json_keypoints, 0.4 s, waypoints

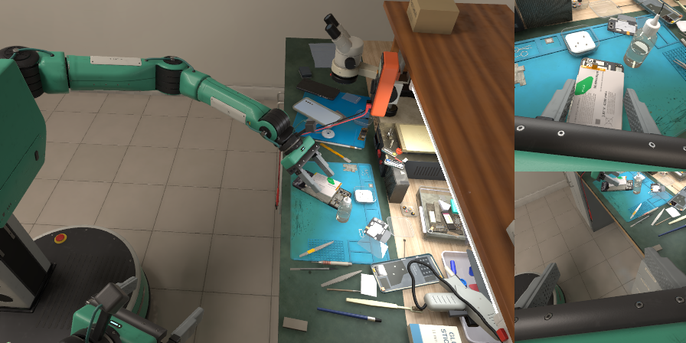R 604 -360 280, 31 77 -56, 93 -36 1, 110. L 902 122 42, 70 -43 -57, -53 -85 -1, 63. Camera 761 -604 832, -4 69 -73, 100 6 0
{"right": {"points": [567.0, -452.1, 347.5, 543.1, -336.6, 278.8, 664.3, -383.5, 280.7]}, "left": {"points": [818.5, 174.3, 110.3, 880.1, 87.0, 41.7, 924.3, 157.1, 42.3]}}

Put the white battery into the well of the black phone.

{"right": {"points": [567.1, -451.9, 347.6, 543.2, -336.5, 278.8, 664.5, -383.4, 280.9]}, "left": {"points": [824.7, 170.1, 93.5, 889.6, 84.5, 28.2, 930.0, 147.8, 28.6]}}
